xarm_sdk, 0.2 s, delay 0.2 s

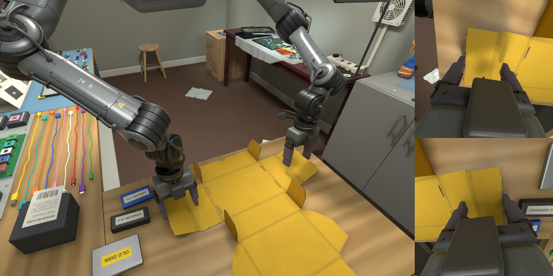R 505 -224 892, 14 3 -99, -9 -99 -5, 82. L 547 210 892, 13 -6 -99, -10 -99 5, 82. Base. Camera 847 -343 1437, -66 40 -64, 53 85 0
right.set_servo_cartesian([505.0, -223.6, 892.4, -177.3, -8.0, -5.6])
right.set_gripper_position(738)
left.set_servo_cartesian([546.8, 209.9, 892.1, 177.3, -8.0, -5.6])
left.set_gripper_position(740)
base.move(0.0, 0.0, 0.0)

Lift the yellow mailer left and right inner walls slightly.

right.set_servo_cartesian([502.9, -236.2, 881.2, -177.3, -13.0, -5.6])
right.set_gripper_position(725)
left.set_servo_cartesian([547.5, 220.5, 882.0, 177.0, -12.5, -5.6])
left.set_gripper_position(727)
base.move(-0.1, -0.1, 0.0)
